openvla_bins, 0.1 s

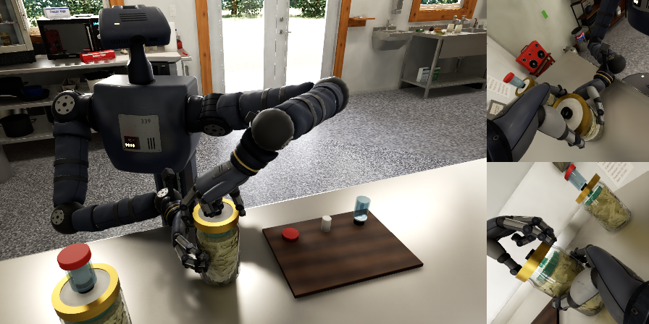R -62 174 688, 92 17 -34, -38 45 -81, 91, tips 15 -4 124, 21 101 125, 4 102 125, -12 102 122, -27 97 106. L -57 106 648, -1 83 55, 99 -7 11, 89, tips 16 7 125, 24 -97 125, 6 -98 125, -10 -42 56, -22 -42 51. Camera 568, -2 -88 -48

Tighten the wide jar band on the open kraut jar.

128 128 128 128 128 128 202 128 128 128 128 128 128 128 131 128 128 128 128 128 130 128 128 128 128 129 162 147 198 128 128 128 128 128 128 128 128 128 128 128 128 128 128 128
